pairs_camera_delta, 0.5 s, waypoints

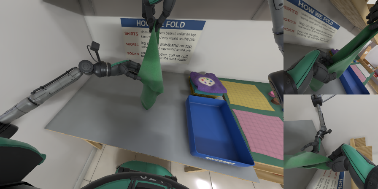R 39 -220 304, -4 17 98, -100 0 -4, 0, tips 19 40 125, 23 54 127, 3 46 124, -13 47 122, -27 48 110. L -4 -92 438, 87 48 5, -35 71 -61, 33, tips 15 -23 124, 21 -71 125, 4 -71 125, -12 -72 122, -28 -73 109. Base. Head 9 43. Camera 535, -2 -66 -75

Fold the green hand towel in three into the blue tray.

R: position x=+0 y=+0 z=+0 thumb thumb_x=+0 thumb_y=+33 thumb_z=-17 index index_x=-5 index_y=-24 index_z=-11 middle middle_x=+1 middle_y=-5 middle_z=-3 ring ring_x=+0 ring_y=+0 ring_z=+0 little little_x=+0 little_y=+0 little_z=+0 | L: grip=-15 thumb thumb_x=+0 thumb_y=-7 thumb_z=+0 index index_x=+0 index_y=+8 index_z=+0 middle middle_x=+0 middle_y=+10 middle_z=+0 ring ring_x=+0 ring_y=+9 ring_z=+0 little little_x=+0 little_y=+9 little_z=+0 | base forward=+0 left=+0 turn_left=+0.0 | head pan=-0.1 tilt=+0.0
